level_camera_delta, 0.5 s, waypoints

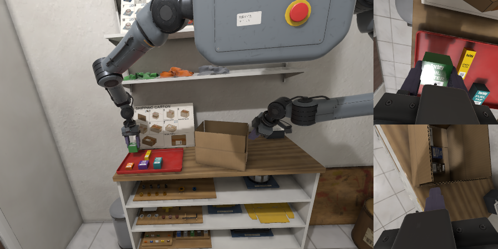R 281 353 756, -27 78 56, 26 -50 82, 0. L -353 458 966, 0 100 0, 100 0 -3, 51. Base. Camera 545, -2 34 94, 100 7 0

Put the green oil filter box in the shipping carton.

R500500500500500500501 L669413495550488504490 B500500500
